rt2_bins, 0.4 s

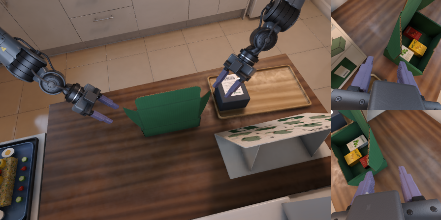R 450 -188 981, 28 65 -70, 92 -39 0, 50. L 423 224 978, 36 -61 -70, -86 -50 0, 50. Base. Camera 814 1 1594, -49 1 -87, 14 99 -7

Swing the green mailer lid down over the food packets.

0 166 134 124 145 113 213 118 167 126 123 112 110 41 120 128 128 128
